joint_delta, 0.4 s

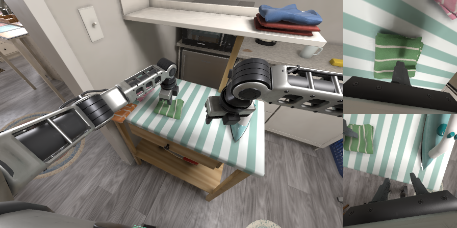R joints 82 38 -86 122 67 -90 73, 408 -102 1017, 30 0 -95, 18 -98 5, 54. L joints 60 9 -56 56 46 -86 -64, 588 92 903, 16 -3 -99, 97 -17 17, 0. Torso joints 485. Base. Head 9 49. Camera 117 12 1355, 65 10 -75, 15 -99 0

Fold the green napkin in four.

L504487500467507503482501 B500500500
